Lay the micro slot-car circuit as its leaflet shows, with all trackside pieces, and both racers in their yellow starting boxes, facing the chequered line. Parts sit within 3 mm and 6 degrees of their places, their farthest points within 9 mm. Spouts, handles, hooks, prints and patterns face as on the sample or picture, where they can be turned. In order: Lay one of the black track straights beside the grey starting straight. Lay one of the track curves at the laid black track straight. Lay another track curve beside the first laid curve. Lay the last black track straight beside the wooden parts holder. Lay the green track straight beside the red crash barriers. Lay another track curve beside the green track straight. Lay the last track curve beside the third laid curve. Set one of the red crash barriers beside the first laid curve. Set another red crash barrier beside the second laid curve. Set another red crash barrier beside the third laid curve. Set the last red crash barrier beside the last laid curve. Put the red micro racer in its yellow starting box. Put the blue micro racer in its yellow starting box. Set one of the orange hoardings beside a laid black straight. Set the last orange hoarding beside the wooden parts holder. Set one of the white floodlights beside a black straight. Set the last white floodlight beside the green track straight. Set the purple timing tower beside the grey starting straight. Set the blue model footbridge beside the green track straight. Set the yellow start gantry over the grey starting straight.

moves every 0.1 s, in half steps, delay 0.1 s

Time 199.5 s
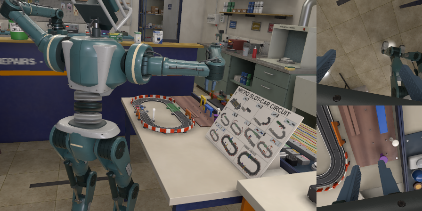C519 R584601623499600500596501527031e566558552 L351569674500600501595500468110e321510605

R573570517
R543590510
R518594504
R502576503
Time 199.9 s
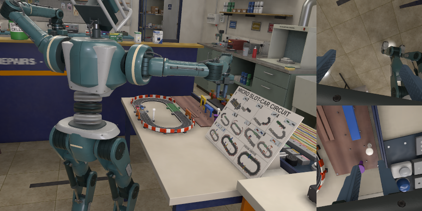C519 R597616626499600500596501527031e566562558 L351569674500600501595500468110e321510605

R500552503
R498526501
hold
hold
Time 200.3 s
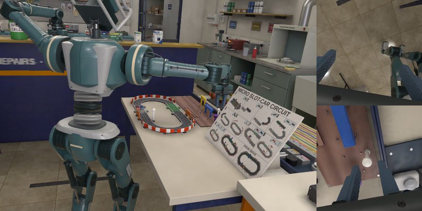C519 R597625626500600500596500527031e566564558 L351569674500600501595500468110e321510605

hold
R497512502
R494524502
R494528502
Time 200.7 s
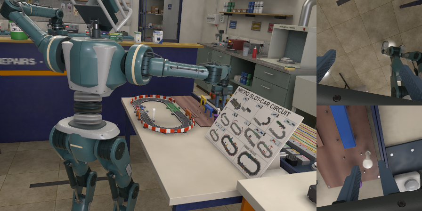C519 R597628626500600500596500527031e566565558 L351569674500600501595500468110e321510605

R497522500
R500518500
R500516500
R500512500
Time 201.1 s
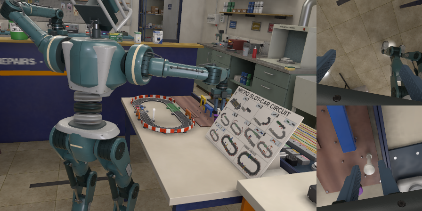C519 R596632626500600500596500527031e565566559 L351569674500600501595500468110e321510605

hold
hold
R500498500500500500478
hold
hold
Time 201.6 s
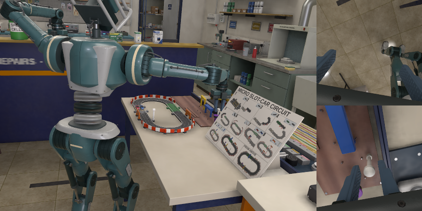C519 R596632626500600500596500527026e565566559 L351569674500600501595500468110e321510605

hold
hold
hold
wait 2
R500482500
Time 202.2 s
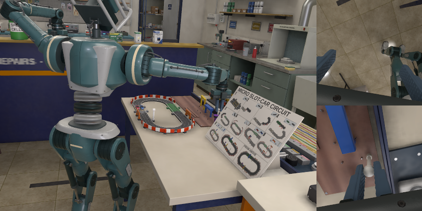C519 R596632626500600500596500527017e565566559 L351569674500600501595500468110e321510605

R500458500
R494430502
R482414503
R458418507
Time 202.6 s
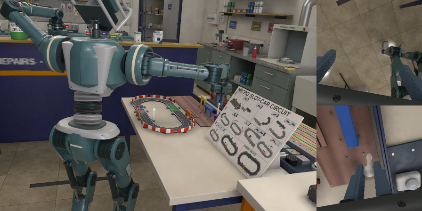C519 R595619627500600500596500527017e566563557 L351569674500600501595500468110e321510605

R430436510
R409464516
R399486516
R395498517e501496504
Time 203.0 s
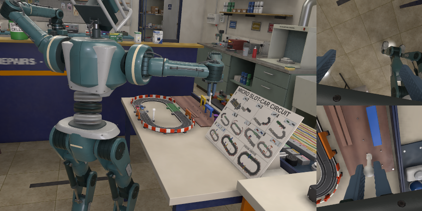C519 R580610629501600500596499527017e566561555 L351569674500600501595500468110e321510605

R393500518e500494510
R394500520
R393500518500500503500
R393502518
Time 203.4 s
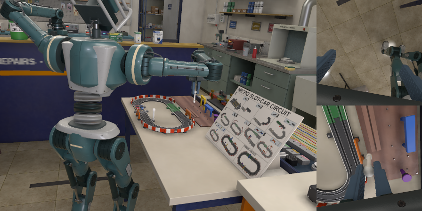C519 R558610633501600500596499527017e566560558 L351569674500600501595500468110e321510605

R396506518
R405524517
R415546514
R442566509
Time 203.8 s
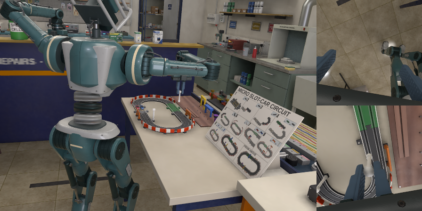C519 R535615637500600499596500527017e564563568 L351569674500600501595500468110e321510605

R468570504
R488558501
R497540500
R500520500
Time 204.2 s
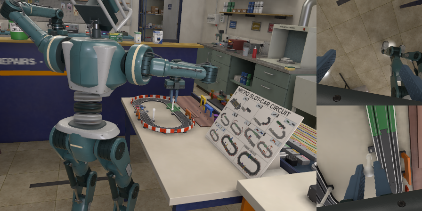C519 R530627637500600499596500527017e563568570 L351569674500600501595500468110e321510605

hold
hold
R504500505
R506502508
R506502508
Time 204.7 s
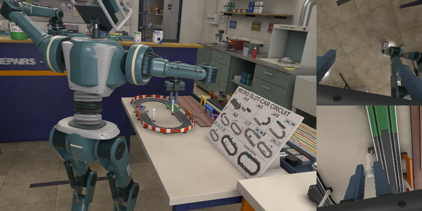C519 R531628638500600499596500527017e563568571 L351569674500600501595500468110e321510605

R504504505
R502508503
R502514499e500496503
R502516499
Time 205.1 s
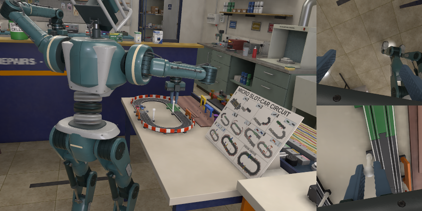C519 R532630639500600499596500527017e563568571 L351569674500600501595500468110e321510605

R500514500
R500510500
hold
hold
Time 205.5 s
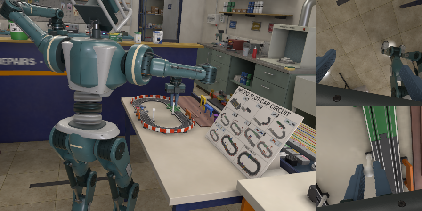C519 R532632639500600499596500527017e563568571 L351569674500600501595500468110e321511605

R500500500500500500511
hold
hold
hold
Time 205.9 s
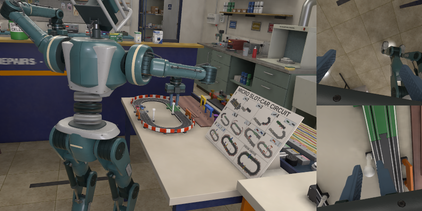C519 R532632639500600499596500527028e563568571 L351569674500600501595500468110e321511605

R500498500
R502480499
R508458497
R534448485
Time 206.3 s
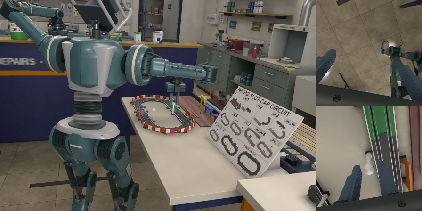C519 R532628638500600500596500527028e564567571 L351569674500600501595500468110e321511605

R563452470500500500513
R587468459
R596488455
R598498454
